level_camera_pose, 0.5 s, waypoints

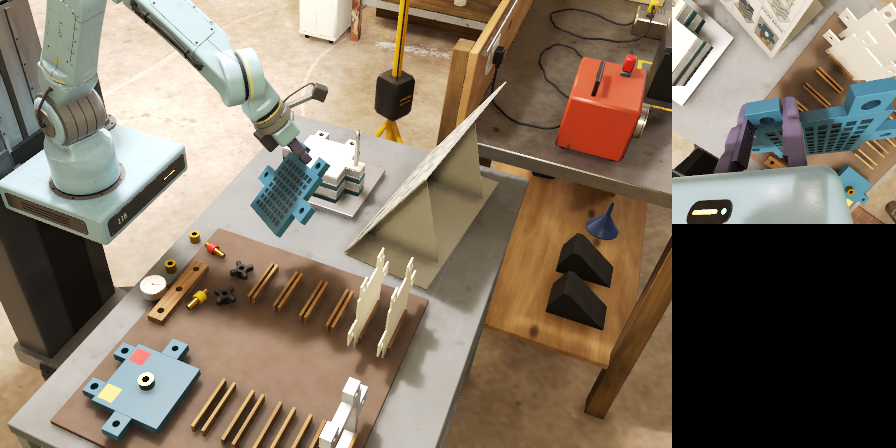R -30 688 956, 55 83 7, 44 -22 -87, 28. Base. Camera 962, 3 66 75, 100 -4 0
R492672489555583507544478413028 B500500500

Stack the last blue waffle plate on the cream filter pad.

R496678532516599498578487438000
